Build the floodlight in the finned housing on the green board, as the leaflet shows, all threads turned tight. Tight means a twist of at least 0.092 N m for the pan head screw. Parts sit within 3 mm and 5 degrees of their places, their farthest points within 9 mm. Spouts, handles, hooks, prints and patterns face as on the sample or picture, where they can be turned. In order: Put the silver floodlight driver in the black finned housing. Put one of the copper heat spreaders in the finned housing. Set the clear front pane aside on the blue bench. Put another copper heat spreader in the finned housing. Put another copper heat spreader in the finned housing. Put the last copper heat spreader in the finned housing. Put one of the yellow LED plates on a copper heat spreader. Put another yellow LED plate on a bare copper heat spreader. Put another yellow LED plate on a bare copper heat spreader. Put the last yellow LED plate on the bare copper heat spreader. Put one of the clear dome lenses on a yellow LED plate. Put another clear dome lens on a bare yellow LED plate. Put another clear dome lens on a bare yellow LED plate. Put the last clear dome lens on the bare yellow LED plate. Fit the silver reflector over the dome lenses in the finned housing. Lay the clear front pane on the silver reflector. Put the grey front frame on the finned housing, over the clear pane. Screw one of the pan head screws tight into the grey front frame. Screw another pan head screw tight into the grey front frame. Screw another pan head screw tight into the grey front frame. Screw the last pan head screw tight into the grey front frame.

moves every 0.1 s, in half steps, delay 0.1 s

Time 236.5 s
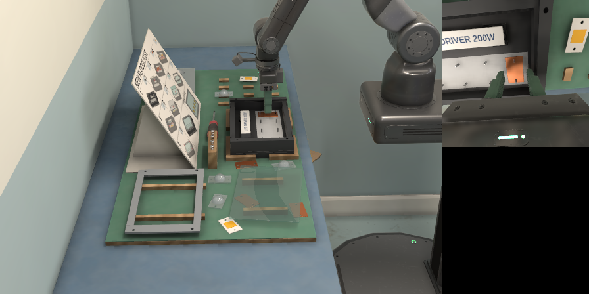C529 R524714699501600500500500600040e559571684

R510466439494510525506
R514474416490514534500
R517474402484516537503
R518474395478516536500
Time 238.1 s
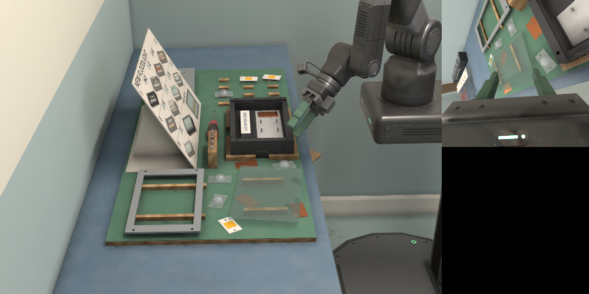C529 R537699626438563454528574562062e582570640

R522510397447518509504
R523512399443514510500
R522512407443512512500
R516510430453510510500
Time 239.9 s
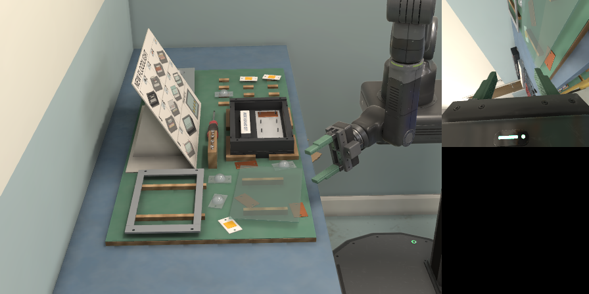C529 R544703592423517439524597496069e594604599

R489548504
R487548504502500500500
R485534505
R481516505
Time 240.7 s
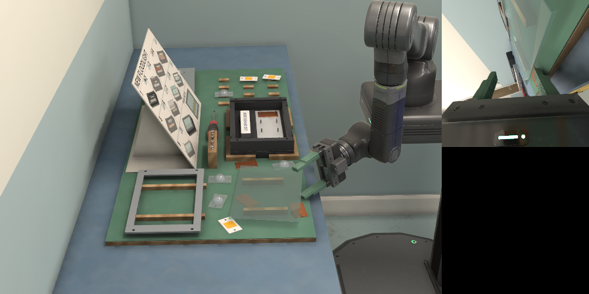C529 R536715593423517439524597497069e584618596

R489498504
hold
hold
R502500502500500500467
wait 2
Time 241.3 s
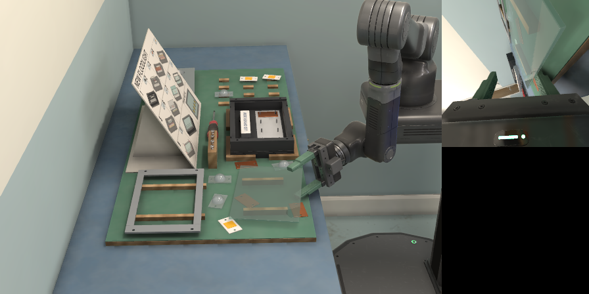C529 R534715593423518439524597497069e581617597

hold
hold
hold
R500498502500500500472
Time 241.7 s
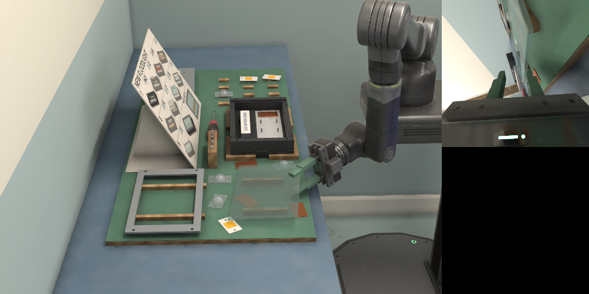C529 R534715593423518439524597497036e581617597

R502496502
R504494501498500500486
R504494501
R504496501
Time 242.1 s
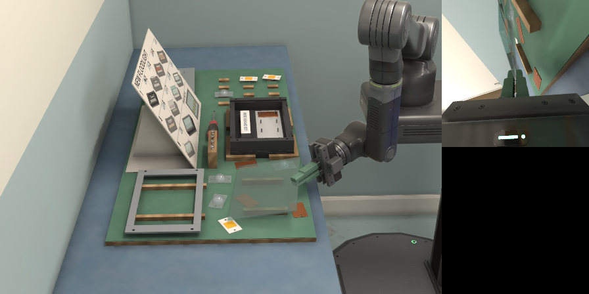C529 R534715593423517439524597497003e581617597

R504496501
hold
hold
hold
R506484501503500518500
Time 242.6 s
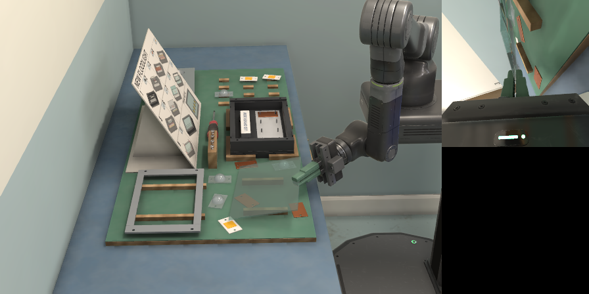C529 R535714593423517439524597497003e582617597

R513472496504500536500
R519476472504498534500
R521484448502496524500
R527492422500496512500
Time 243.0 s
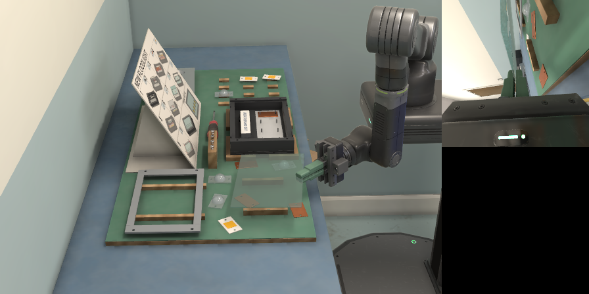C529 R537710590421504439505600500003e586620594

R530500403499494504500
R532502395500494500500
R532500395500494500500
R532500395500492500500
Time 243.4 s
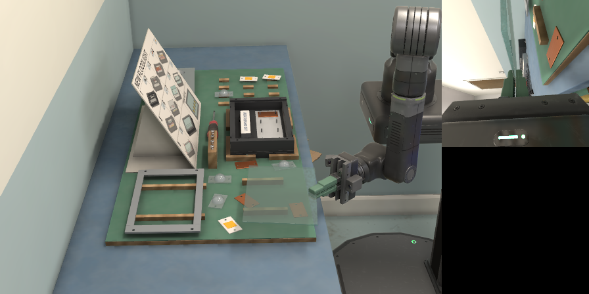C529 R543710570423500436500600500003e598619591

R530502395500492500500
R530502395500494500500
R533504397500494500500
R530506403500492500500
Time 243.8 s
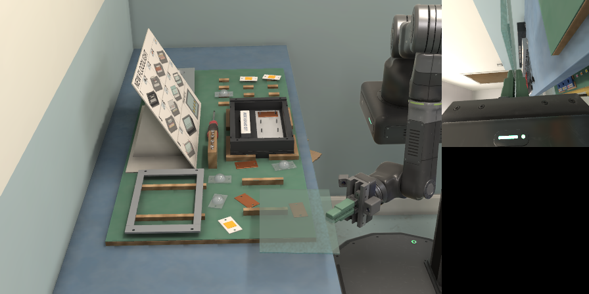C529 R550711546426499433499600500003e607618589

R525508412500492500500
R519522434
R512538455
R506552475
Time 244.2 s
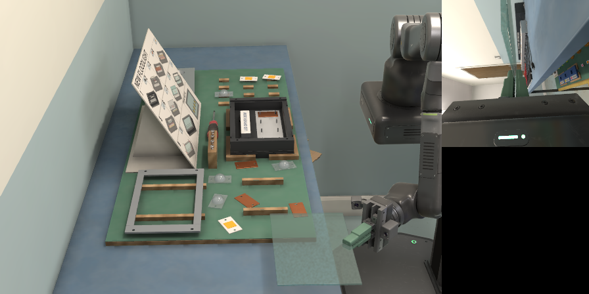C529 R556714527429500430500600500003e612623586

R502556487
R499548494
R500534498
R500522500
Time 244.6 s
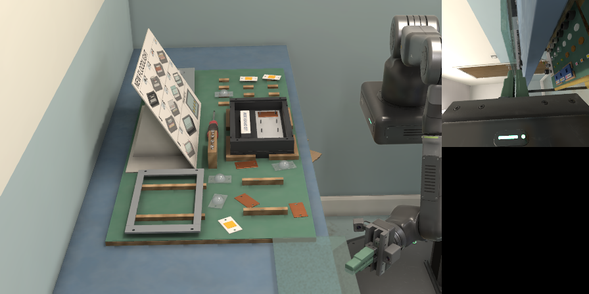C529 R557725522429500429500600500003e612634583

R500516502
hold
hold
hold
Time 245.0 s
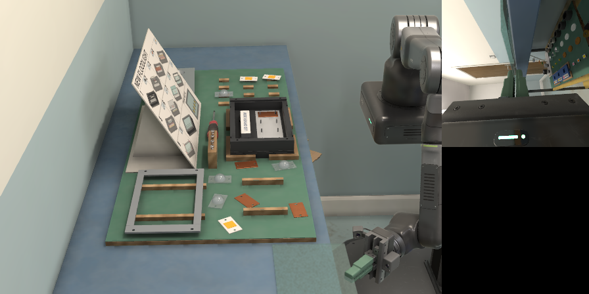C529 R557729522429500429500600500003e612638582

R500498502500500500517
hold
hold
hold
hold
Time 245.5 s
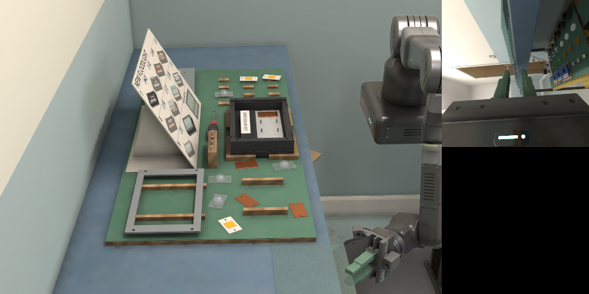C529 R557729522429500429500600500020e612638582

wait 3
R516500501
R535496502
R539476501
R529454501
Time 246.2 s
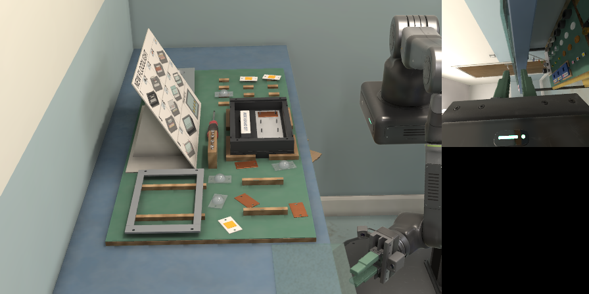C529 R561729522429500429500600500020e615638582

R517434503
R503424504502498498503
R494438509506490489500
R489458518513480479504
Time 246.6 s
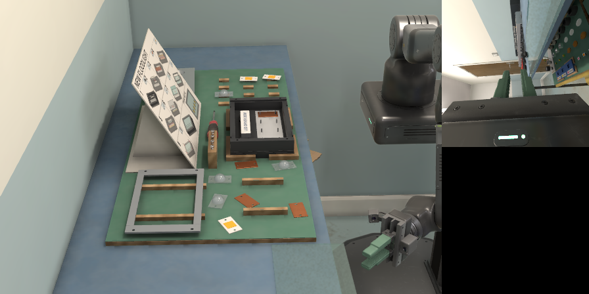C529 R565716522430501429500600501020e618625585

R486466527518476473500
R484466533521476468500
R482470538521478468500
R483474540521480468505
